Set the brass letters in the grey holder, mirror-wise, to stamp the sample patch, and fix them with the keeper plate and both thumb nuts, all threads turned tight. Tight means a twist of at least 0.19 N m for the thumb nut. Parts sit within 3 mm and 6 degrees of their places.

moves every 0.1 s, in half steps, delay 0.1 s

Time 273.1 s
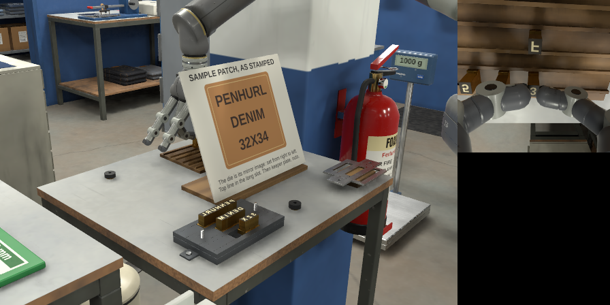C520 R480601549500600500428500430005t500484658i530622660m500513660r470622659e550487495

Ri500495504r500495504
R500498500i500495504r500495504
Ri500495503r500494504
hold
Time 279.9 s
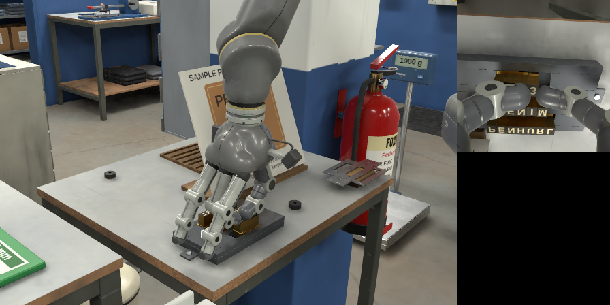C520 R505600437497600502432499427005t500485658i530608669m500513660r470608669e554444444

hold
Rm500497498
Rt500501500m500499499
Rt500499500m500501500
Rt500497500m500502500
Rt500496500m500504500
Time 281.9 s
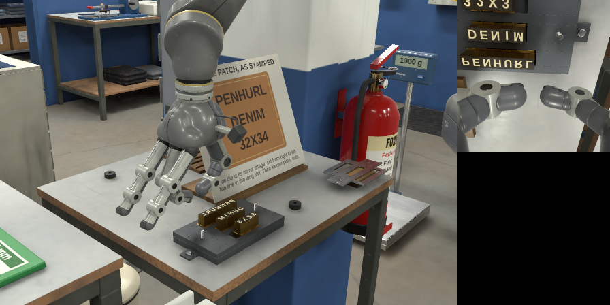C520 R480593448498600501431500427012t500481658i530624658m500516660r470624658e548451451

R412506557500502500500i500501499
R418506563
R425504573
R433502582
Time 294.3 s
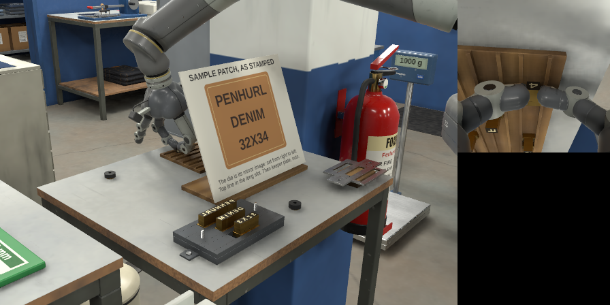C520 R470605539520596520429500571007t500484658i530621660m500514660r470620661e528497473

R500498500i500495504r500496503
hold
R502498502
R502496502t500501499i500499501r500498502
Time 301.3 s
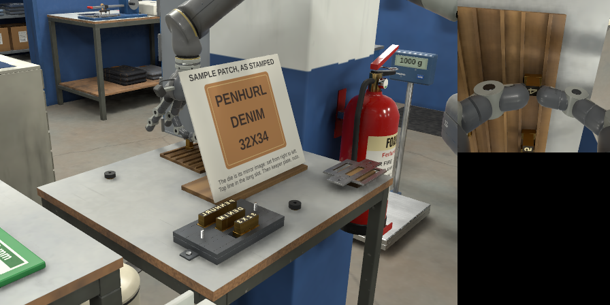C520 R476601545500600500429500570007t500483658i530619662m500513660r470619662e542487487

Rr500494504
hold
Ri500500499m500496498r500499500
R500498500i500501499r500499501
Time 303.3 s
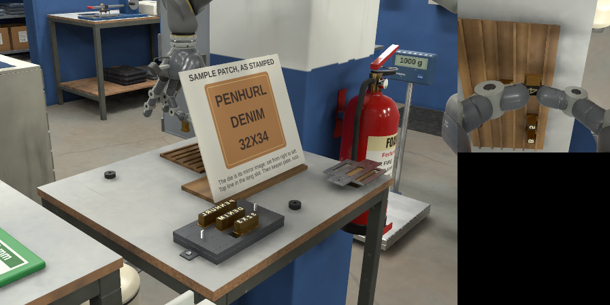C520 R472588538500600500429500570006t500483658i530610668m500513661r470611668e542477480

R461500411502500502500
R459502403502500502500
R456500401
R458500401502498502500
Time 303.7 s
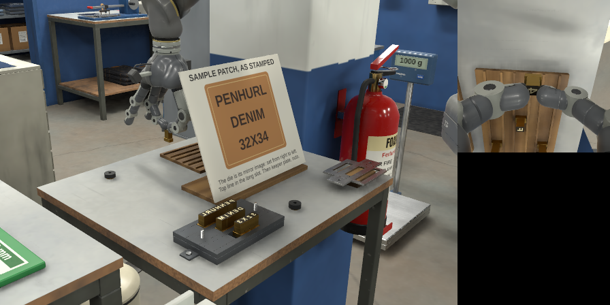C520 R463588518498600502429497570006t500483658i530610668m500513661r470611668e538472470

R461500403
R464500401502500502500
R466500399502500504500
R474500397
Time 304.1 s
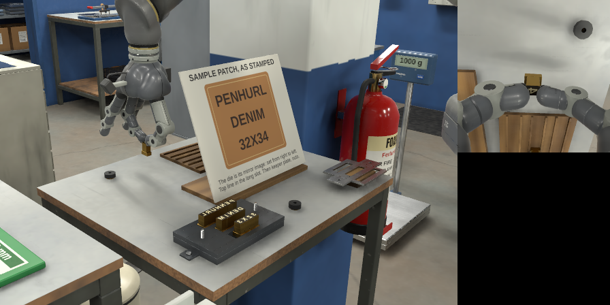C520 R454588496497600504428495569006t500483658i530610668m500513661r470611668e535469458

R488498396500498502500
R508498398502498502500
R530498401
R553496410500500502500
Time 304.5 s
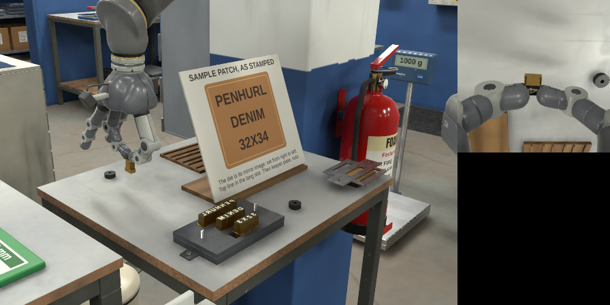C520 R453588473495600505428493569006t500483658i530610668m500513661r470611668e536462446

R567496422502500502500
R580492431502498502500
R584490433
R586490439500500502500
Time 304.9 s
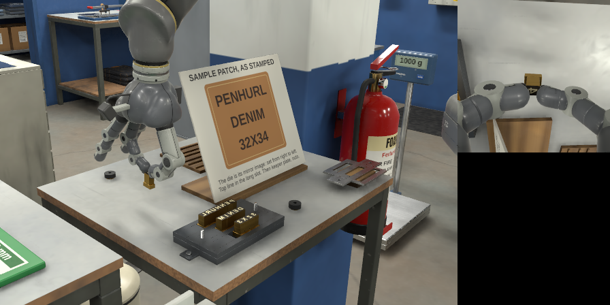C520 R469587455492599507427490568006t500483658i530610668m500513661r470611668e546449436

R588490443502500502500
R590490443
R588494443502498500500
R580506449
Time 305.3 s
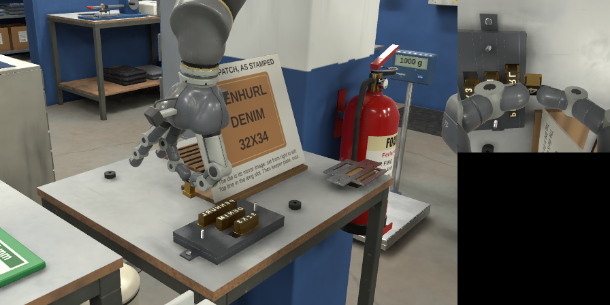C520 R489585442490599508428487568006t500483658i530610668m500513661r470611668e559439428

R571518457
R549534472500500500500
R528546489
R512544498500500498500
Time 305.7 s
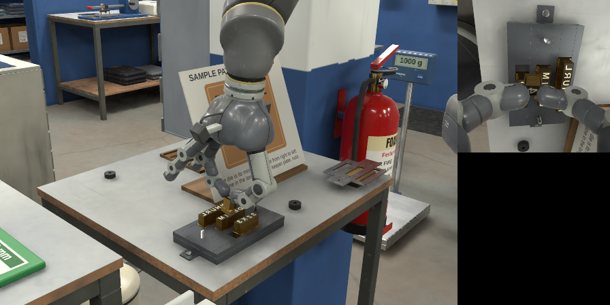C520 R502590434489599509427486567006t500483658i530610668m500513661r470611668e560438424

R502534500
R502518500
hold
hold
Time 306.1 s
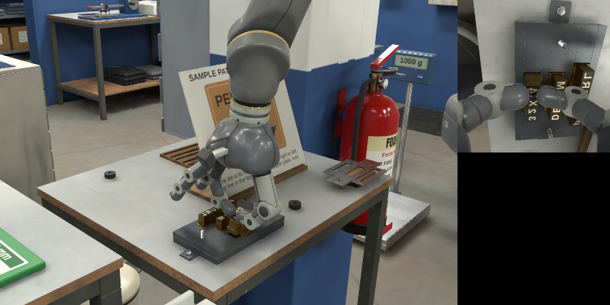C520 R503597434490599509427487567006t500483658i530610668m500513661r470611668e556441423

hold
hold
R500502502
R500506504
R500508504
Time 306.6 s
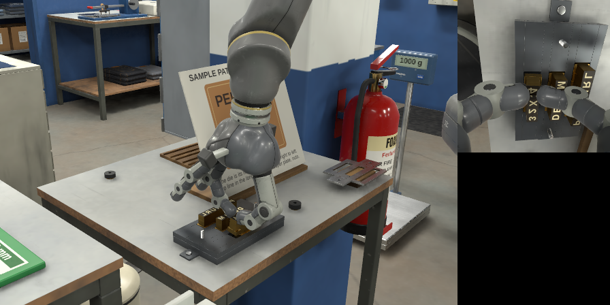C520 R503597435490599509427487567006t500483658i530610668m500513661r470611668e556441424

R500506500
R502502498
R502502498
R502504502498500496500
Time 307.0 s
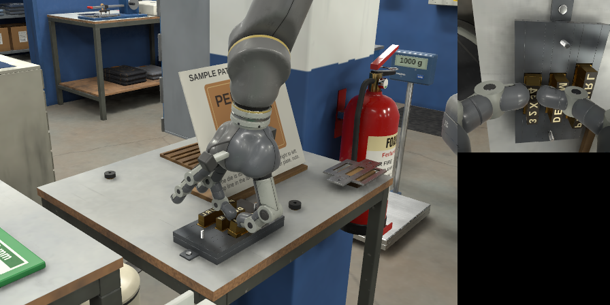C520 R503598434490599509427487567006t500483658i530610668m500513661r470611668e555442423

R500504504494500492500
R496506506490500490500e486508547
R496506506490500488500
R496502504494500492500
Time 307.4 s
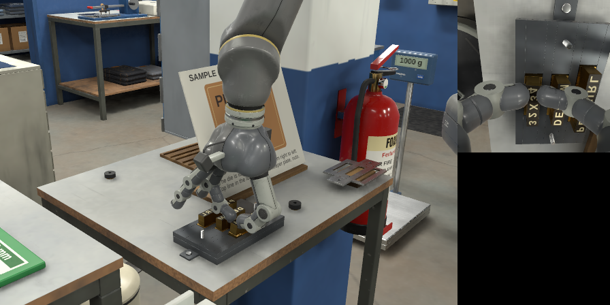C520 R503599435497600503427496568006t500483659i530610668m500513661r470611668e552444431

hold
hold
hold
Rt500502499m500497498
Rt500501500m500499500
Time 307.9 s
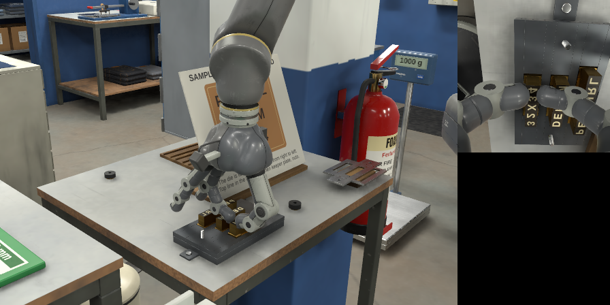C520 R503600435498600502426498568006t500483659i530610668m500513661r470611668e552444432

R502500500t500499500m500501500
Rt500498500m500502500
R500500500t500496500m500504500
Rt500494500i500505497m500507500r500505497
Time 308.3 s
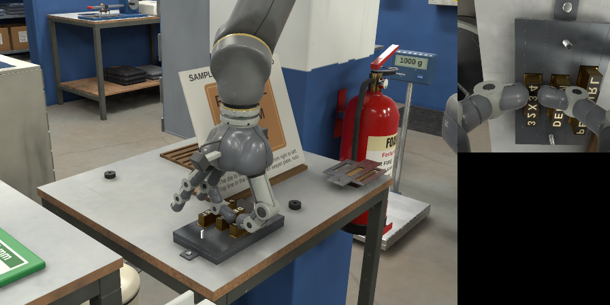C520 R503600435498600502426497568010t500482659i530610668m500515661r470611668e552444432

Ri500509493r500509493
Rt500497499i500510492r500510492
Rt500499499i500505496r500505496
Rm500500499r500509492
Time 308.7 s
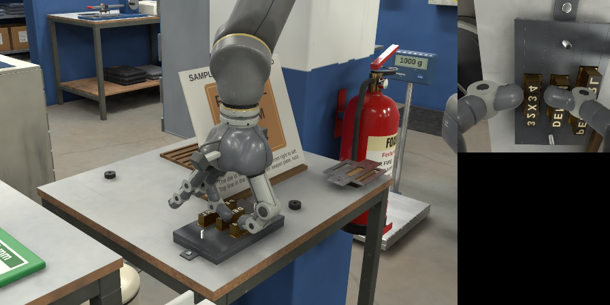C520 R503600435498600502426497568020t500477658i530618663m500521661r470618663e552444432

Ri500505496r500505496
R500498500i500505495r500505496
R500492500
R504476502i500504496
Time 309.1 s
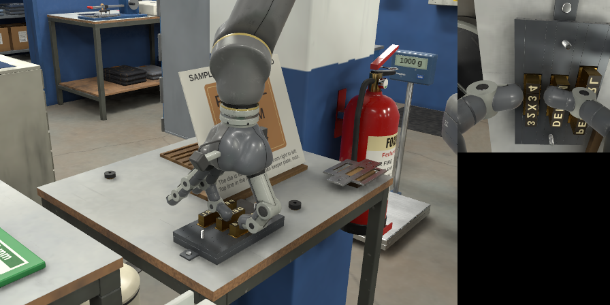C520 R503599435498600502426497568019t500477658i530620661m500520660r470623659e552443432

R510462504r500502498
R532462513
R559474524
R575488539r500503497
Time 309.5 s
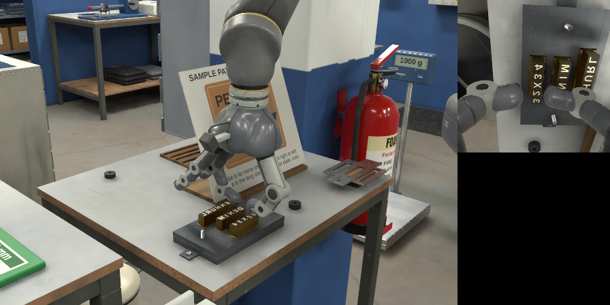C520 R510592438498600502426497568019t500477658i530621660m500520660r470622659e562437433

R580496553
R576500565i500505496
R571500572
R569498576
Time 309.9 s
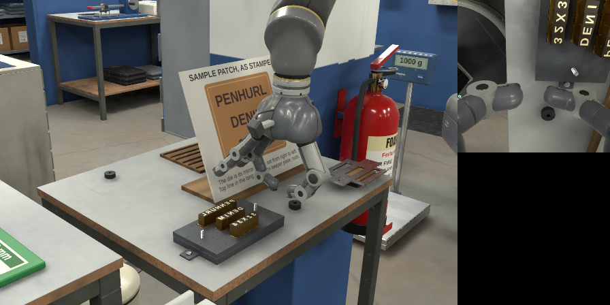C520 R527591452498600502426497568019t500477658i530624658m500520660r470622659e571433440

R567498578i500501499
R567498578
R567498578
R567498576
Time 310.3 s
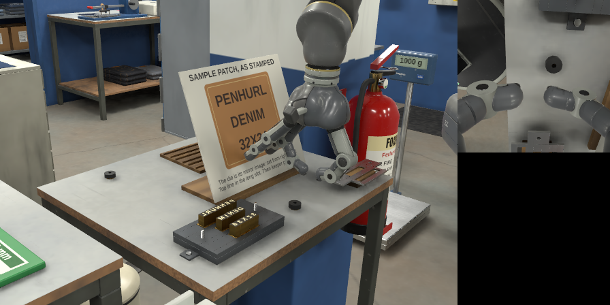C520 R542591469498600501426497568019t500477658i530625657m500520660r470622659e579431448

R567498576
R565498578
R563498580
R561498578
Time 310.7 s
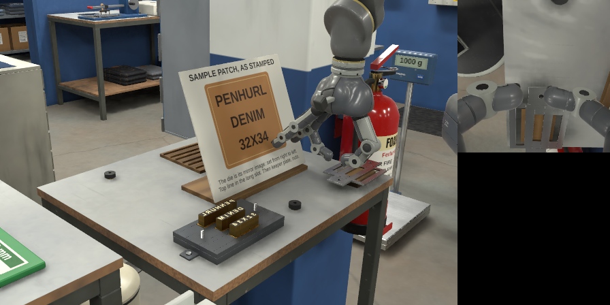C520 R557590486498600501426497568019t500477658i530625657m500520660r470622659e587431456

R557498572
R550500564
R542502555
R531508541
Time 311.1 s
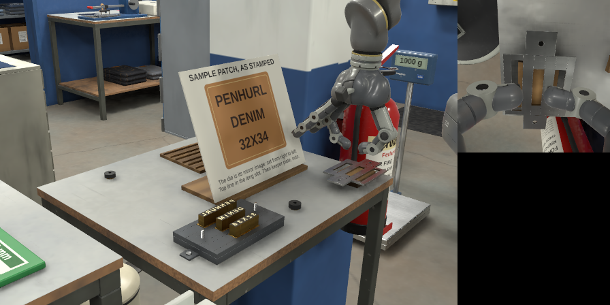C520 R569590500498600501426498568019t500477658i530625657m500520660r470622659e593432463

R521512529
R511510516500500498500
hold
hold
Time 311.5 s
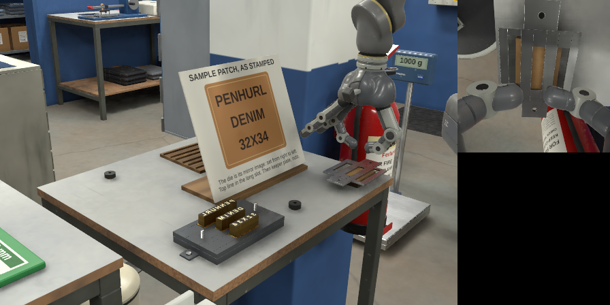C520 R571592505498600501426498568019t500477658i530625657m500520660r470622659e593434467

hold
Rt500500501m500500501
Rt500492508i500495504m500508507r500499501
Rt500473519i500484512m500530519r500490508
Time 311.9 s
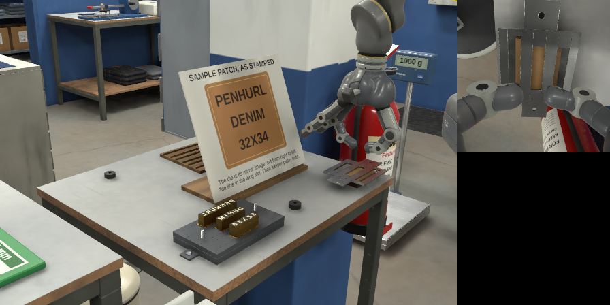C520 R571592505499600501426498568023t500476660i530624658m500522662r470622660e593434466

Rt500448520i500475517m500547519r500478515
Rt500445511i500472516m500554509r500472516
Rt500456500r500478511
hold
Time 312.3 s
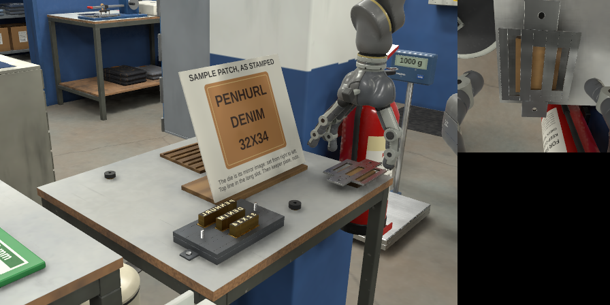C520 R571592505499600501426498568138t500419679i530594676m500580680r470594677e593434466

Rt500489497m500511498
Rt500495498
R500504500t500502499i500495501m500497499r500496500
R496520504t500511499i500487500m500488500r500488500
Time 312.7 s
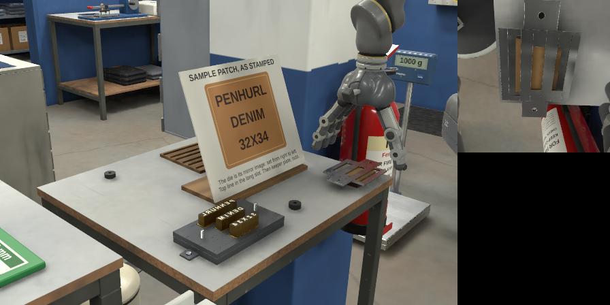C520 R571592505499600501426498568152t500409676i530590678m500588679r470589678e592434467

R490538508500502500500t500511499i500488500r500489499
R490542508t500510499i500489499m500490499r500489499
R494538504t500507500i500489500m500489500r500489500
R498528502t500507500i500489500m500489500r500489500
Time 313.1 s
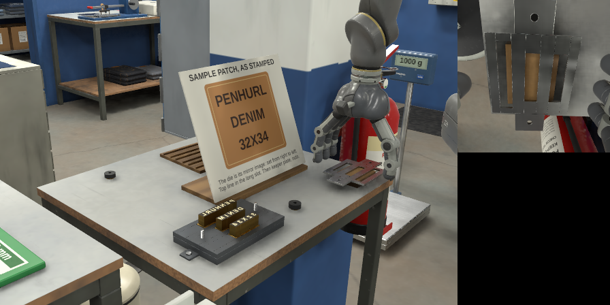C520 R570601506499600501427499568127t500422676i530573678m500573678r470573678e587439475

R500518500t500506500i500495500m500495500r500494500
R500508500t500507500i500496500m500497500r500496500
R500502500t500497500i500498500m500499500
Rt500499500i500497500m500497500r500497500
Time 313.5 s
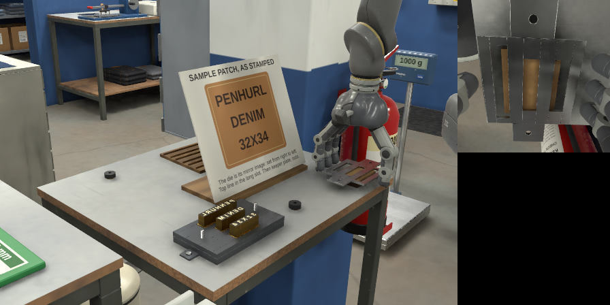C520 R570604506499600501427498568117t500427677i530566678m500567678r470566678e586441477

Rt500504499i500499500m500499500r500499500
Rt500504500i500498500m500499500r500498500
Rt500504499i500496500m500497500r500496500
Rt500505500i500495500m500495500r500494500
Ri500495500r500494500
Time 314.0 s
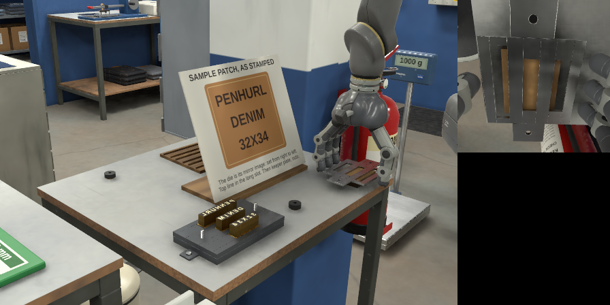C520 R570604506499600501427498568110t500431676i530563678m500564678r470563678e586441477

Rt500504500i500495500m500495500r500494500
Rt500504500i500495500m500495500r500494500
Rt500504500i500495500m500495500r500494500
Rt500499500i500495500m500495500r500495500
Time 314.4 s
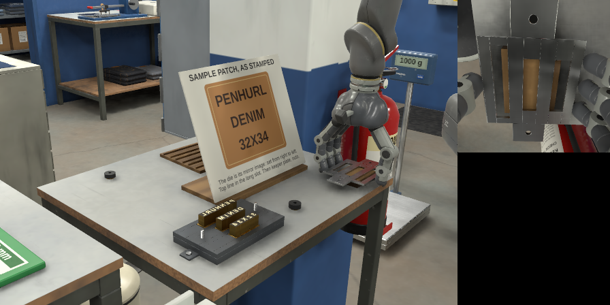C520 R570603506499600501427498568100t500435676i530557678m500558678r470556678e586441477

Rt500499500i500495500m500495500r500500501
Ri500500501m500495500
Rt500505500i500499500m500499500r500499500
Rt500511500i500497500m500498500r500495499
Rt500516500i500493500m500495500r500493500
Rt500517500i500492500m500493500r500492500
hold
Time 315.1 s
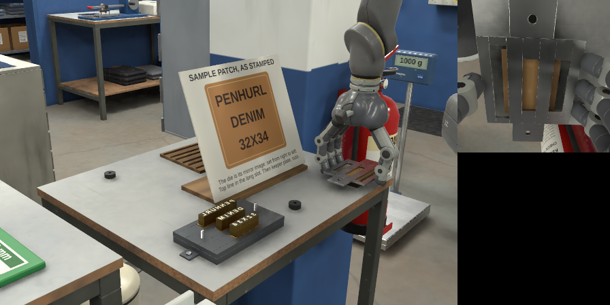C520 R570604506499600501427498568095t500436676i530554678m500554678r470554678e586441477

Rt500517500i500491500m500491500r500491500
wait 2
R500492500
R500484500
R500470500
R500460500
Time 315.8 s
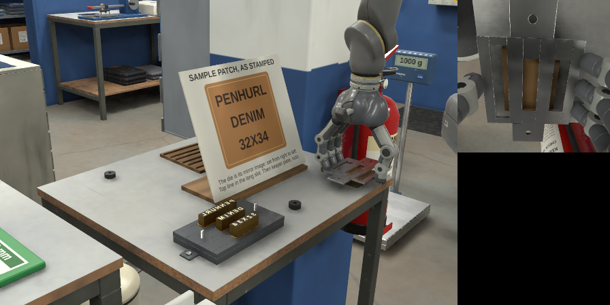C520 R570601506499600501427498568095t500436676i530554678m500554678r470554678e588439474

R500470500
hold
R500498500
hold
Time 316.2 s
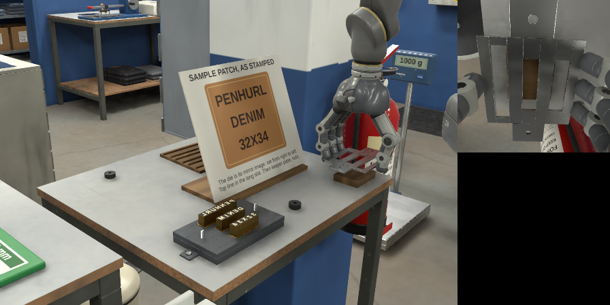C520 R570597506499600501427498568095t500436676i530554678m500554678r470554678e590437471

R500494498
R498480498500496500500e515490485
R496464496500492500500
R490464488500480500500
